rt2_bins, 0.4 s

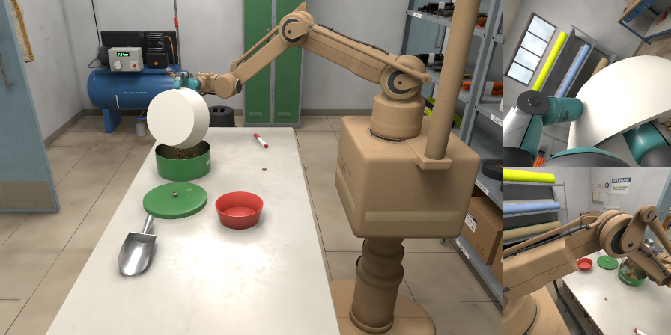R 734 -106 294, 33 94 9, 3 9 -100, 1, tips 0 -16 108, 8 4 109, -7 4 109. Camera 474 1197 663, 1 -89 -45, -100 -1 0

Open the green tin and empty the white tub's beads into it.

0 121 108 124 157 118 128 255 128 128 128 128 128 128 128 128 128
